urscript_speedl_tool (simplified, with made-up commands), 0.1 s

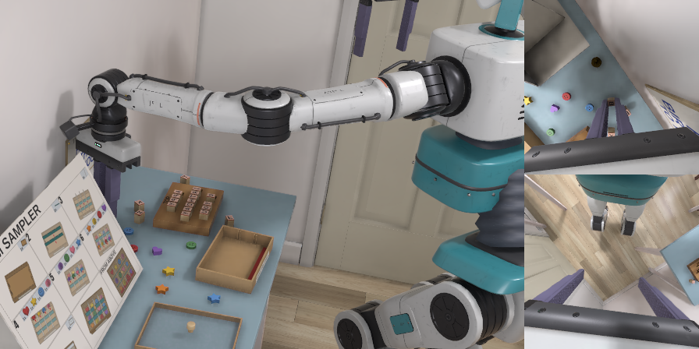R 340 522 1740, 0 100 0, -81 0 -59, 128. L -215 789 1325, 0 100 0, -79 0 61, 16. Base. Camera 817, 5 45 89, 99 -12 0

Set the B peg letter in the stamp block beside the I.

right: speedl(in_tool([0.000, 0.000, 0.000, 0.00, 0.00, 0.00]), a=5)
right: rq_move(0)
left: speedl(in_tool([-0.016, -0.002, -0.095, 0.00, 0.00, -0.04]), a=5)
left: rq_move(255)
set_base([0.000, 0.000, 0.00])
